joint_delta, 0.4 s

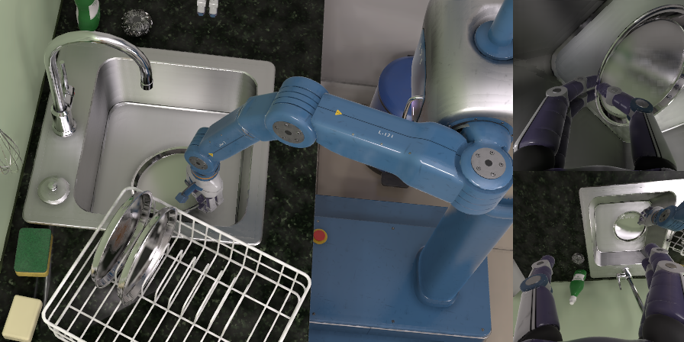R joints 151 -4 86 4 -65 -89, 580 -200 533, 0 0 -100, 1 100 0, 126, tips 0 -75 146, 12 74 147, -12 74 147. L joints 91 -20 63 -1 -27 161, 557 61 79, 0 1 -100, 77 -64 -1, 0, tips 0 8 144, 12 -6 146, -12 -6 146. Torso joints 814. Camera 518 914 1842, -4 -47 -88, -99 -8 8

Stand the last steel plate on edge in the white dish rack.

R501499501500500500500t500500500i500500500m500500500 L620503603673493339500t500478487i500517491m500519489
